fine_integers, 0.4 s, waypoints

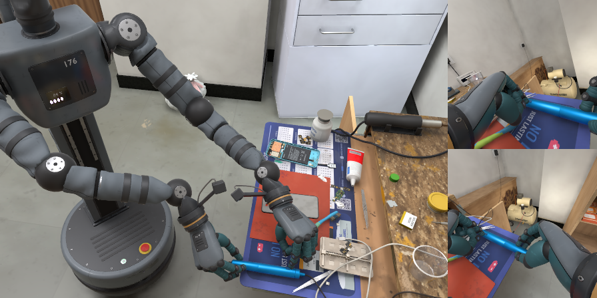R 599 147 21, 37 52 -77, 82 -58 0, 9, tips 15 31 124, 24 55 125, 5 56 125, -10 43 56, -22 42 51. L 680 245 33, 51 -28 -82, -85 -2 -52, 0, tips 21 -44 80, 19 -41 122, 7 -44 74, -10 -40 67, -22 -39 60. Camera 891 -103 820, -56 40 -73, 59 81 0
59872,14711,2063,-23909,-12372,-8724,947,1513,3080,12417,2376,5500,12464,492,5554,12526,-1038,4319,5604,-2207,4197,5111,68001,24482,3315,-19382,20586,-8519,0,2089,-4421,8019,1893,-4091,12152,654,-4351,7403,-992,-4013,6663,-2240,-3906,5982

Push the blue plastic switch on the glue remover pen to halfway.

59912,14767,1975,-23840,-12464,-8614,0,1557,5177,11714,2189,4897,12221,529,4371,11852,-1074,4276,5553,-2167,4192,5110,67442,24393,3715,-19406,20715,-8404,0,2126,-4509,8063,1979,-3474,11856,656,-4352,7397,-994,-4013,6653,-2237,-3913,5982
